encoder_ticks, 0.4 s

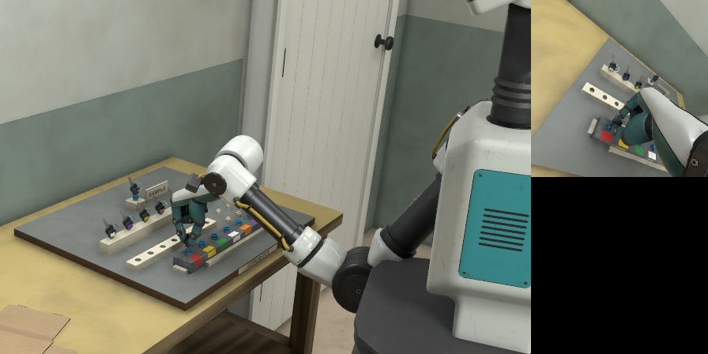R joints 26 -4 100 -16 -89 17, 545 -249 82, -1 0 -100, 93 -37 -1, 0, tips 14 36 124, 17 55 125, 7 45 63, -10 43 56, -22 42 51. Torso joints 342. Base. Camera 79 1024 773, 23 -90 -38, -96 -28 9
2349,2008,3186,1861,1031,2246,0,14,36,124,17,55,125,7,45,63,-10,43,56,-22,42,51,342,0,0,2048

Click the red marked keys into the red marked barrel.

2336,2011,3172,1864,1056,2253,0,20,59,115,20,33,115,7,45,63,-10,43,55,-21,42,50,341,0,0,2048
